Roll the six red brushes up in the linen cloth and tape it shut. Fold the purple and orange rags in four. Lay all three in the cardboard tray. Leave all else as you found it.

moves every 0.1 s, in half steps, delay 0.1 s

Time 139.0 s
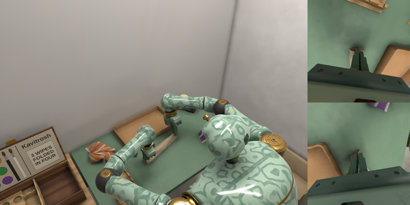C540 R529767493519594472555466423004e585706482 L486766451490598515443482580002e453707380

L506500489508500506500
R502498501500500500505 L506500489508500506510
L505500491504500505507
R501498498500500500508 L503500495502500501511
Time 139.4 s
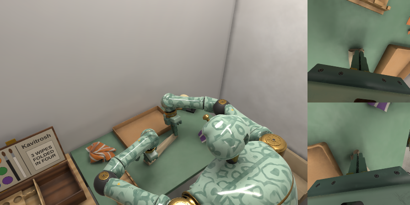C540 R529766493519594472555466423008e585706482 L487766449485597521444475579012e453707378

R501498498 L502500496500500500500
R501496498 L502496496
R502482501507500504500 L504484493496500498500
R504470502513500509500 L505472491494500495500
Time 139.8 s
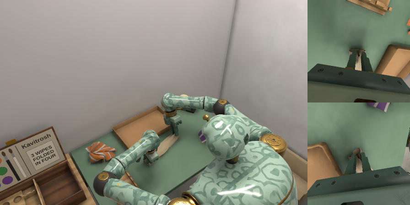C540 R529766493519594473555467423016e586705482 L488765448485597521444475579016e452707378

R506464501515500510500 L504468488492500494500
R508464502517500511500 L502468488491500495500
R514460503517500511500 L499468484493500496500
R523456503518500514500 L498466478
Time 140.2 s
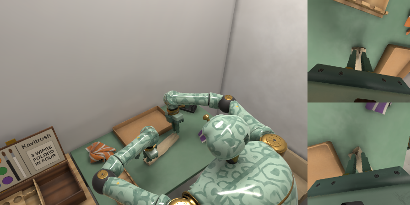C540 R530758494511598485557481420016e596700486 L488759445489598515443481580016e452701377

R534452504518500514500 L494466472
R541450503519500515500 L491466470
R544450503520500513500 L492468469
R544448503520500513500 L490468468
